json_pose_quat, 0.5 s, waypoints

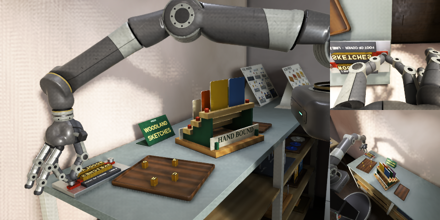R 803 74 939, 1 2 -100, 45 89 2, 0, tips 0 -12 176, 30 110 168, 0 10 178, -30 109 169. Base. Camera 293 763 1297, 27 -94 -21, -96 -26 -5
{"arm": {"position": [0.803, 0.074, 0.939], "rotation": [0.003, 0.230, 0.973, 0.009], "gripper": 0.000, "thumb": [0.000, -0.012, 0.176], "index": [0.030, 0.110, 0.168], "middle": [0.000, 0.010, 0.178], "ring": [-0.030, 0.109, 0.169]}, "base": [0.000, 0.000, 0.000]}

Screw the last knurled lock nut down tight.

{"arm": {"position": [0.805, 0.072, 0.936], "rotation": [0.006, 0.679, 0.734, 0.009], "gripper": 0.001, "thumb": [0.000, -0.003, 0.171], "index": [0.030, 0.096, 0.176], "middle": [0.000, -0.005, 0.171], "ring": [-0.030, 0.097, 0.176]}, "base": [0.000, 0.000, 0.001]}
